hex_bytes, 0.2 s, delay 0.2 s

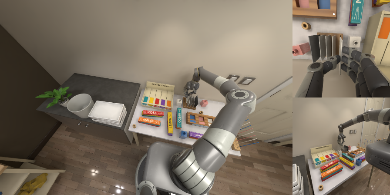R 436 787 646, 0 100 0, -98 0 22, 0, tips 0 -13 175, 30 9 178, 0 9 178, -30 9 178. Base. Camera 950, 0 79 61, 100 0 0

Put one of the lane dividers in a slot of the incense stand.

7FB7FB7CB800800800FF3800800800800800800800800800800800800800800800
